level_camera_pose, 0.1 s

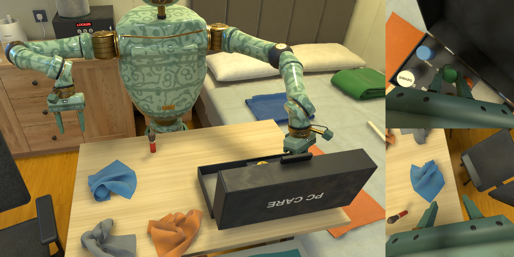R -422 616 834, 5 96 -26, -98 0 -21, 60. L 358 681 711, 16 96 -22, -78 -2 -63, 29. Base. Camera 811, 0 59 81, 100 0 0
R395654458505596474402500479060 L589670428516596478422498437029 B500500500

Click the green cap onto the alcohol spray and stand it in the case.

R394654458506596474402500479060 L589672428516596478422498437001
